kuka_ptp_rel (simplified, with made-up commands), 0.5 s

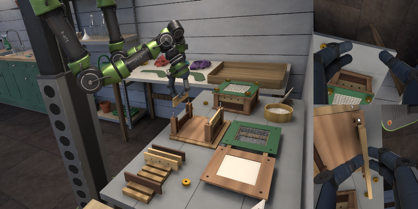R joints -35 8 104 -25 -90 -136, 472 9 180, -11 2 -99, -96 25 12, 1, tips 0 -9 144, 12 9 146, -12 9 146. L joints 19 -4 121 -37 -97 -125, 405 399 203, 0 0 -100, 8 100 0, 41, tips 0 30 145, 12 -29 146, -12 -29 146. Torso joints 788. Base. Camera 715 -913 565, -32 86 -40, 95 31 -10

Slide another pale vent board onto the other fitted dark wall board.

R: PTP_REL {A1 -0.02, A2 -0.67, A3 -3.27, A4 -0.16, A5 3.57, A6 1.65}
R: GRIP(0.0)
L: PTP_REL {A1 0.05, A2 0.02, A3 -0.06, A4 0.03, A5 0.05, A6 -0.01}
